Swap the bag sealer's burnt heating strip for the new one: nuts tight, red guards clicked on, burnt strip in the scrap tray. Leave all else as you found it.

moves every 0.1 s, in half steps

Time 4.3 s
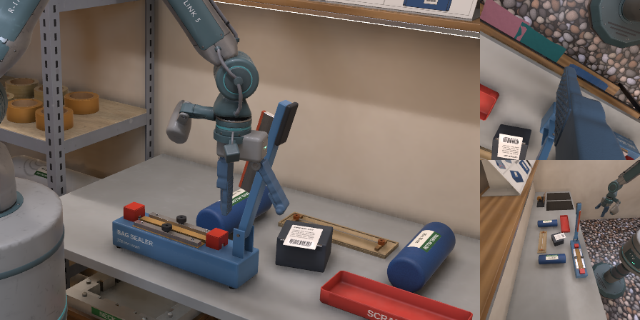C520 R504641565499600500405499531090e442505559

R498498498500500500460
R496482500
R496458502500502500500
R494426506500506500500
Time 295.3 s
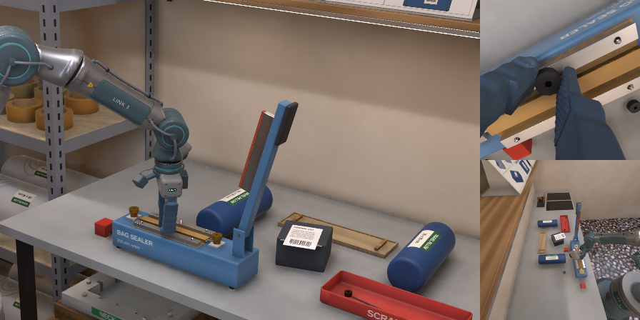C520 R467693655497599512486488598022e392583618

R512500499500620498500
R512500495500622498500
R511500493500622498500
R509500491500620498500
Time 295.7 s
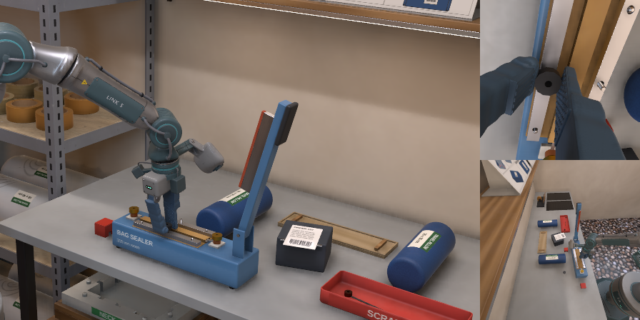C520 R470693654507599509566488574022e389582617

R507500488500620498500
R505500486500622498500
R501500486500622498500
R499500486498622500500
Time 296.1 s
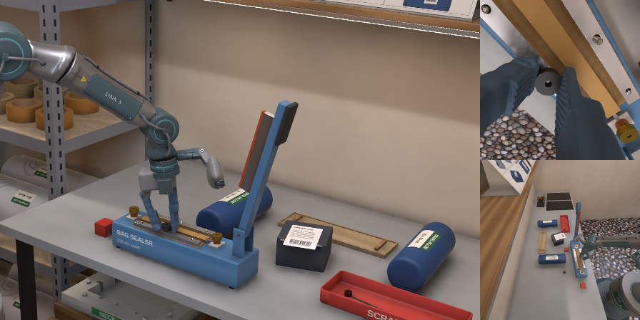C520 R471693652512599500599488496022e388581618

R495500486498620500500
R493500487500612498500
R495498492500572498500
R496498496498530500500
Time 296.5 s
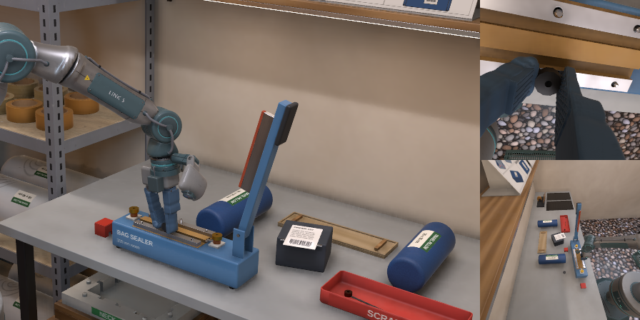C520 R470693650509599493577488437022e389582620

hold
hold
R498498498500500498510
hold
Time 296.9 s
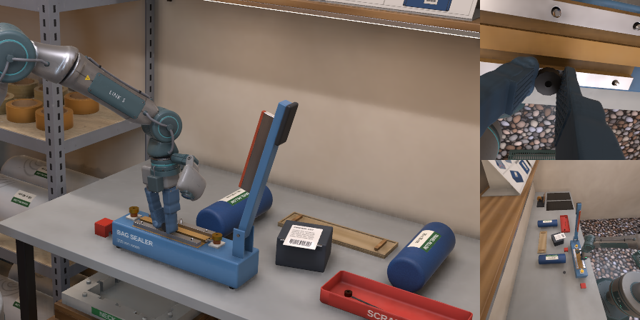C520 R470693650509599492576488436023e389582620

hold
R498498500
R498498500500492500500
R504496502500450500500
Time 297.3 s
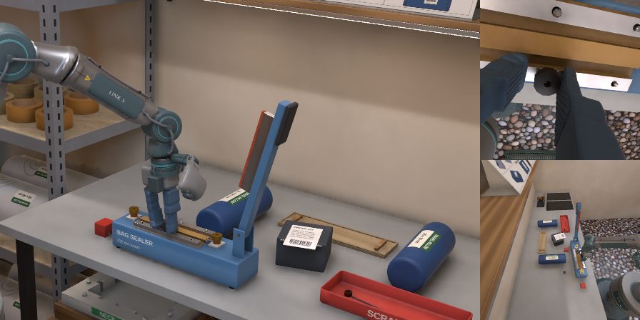C520 R471693650510599493580488441032e389582620

R508496507500406500500
R507496511500384500500
R501496514500378500500
R497496516500378500500
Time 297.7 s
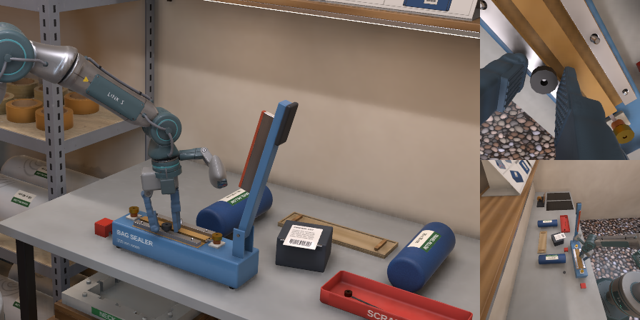C520 R472693653511599502597489520032e389582619

R493496516502378500500
R489498513502380500500
R485498511502380500500
R483496509502378500500
